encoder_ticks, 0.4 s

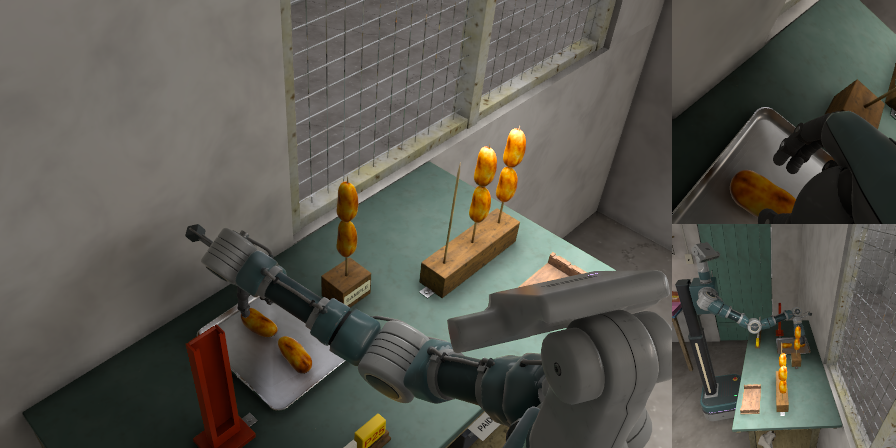R joints 53 9 -15 54 -13 -103 93, 688 -260 915, 9 14 -99, -3 -99 -14, 41, tips 15 19 124, 23 75 125, 6 75 125, -10 40 66, -21 39 60. Torso joints 744. Base. Camera 20 372 1930, 45 -59 -67, -80 -60 0
2653,2147,1881,2663,1903,876,3105,41,15,19,124,23,75,125,6,75,125,-10,40,66,-21,39,60,744,0,0,2048

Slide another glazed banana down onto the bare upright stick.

2637,2139,1880,2630,1901,923,3118,40,15,20,124,23,74,125,6,75,125,-10,40,66,-22,39,59,743,0,0,2048
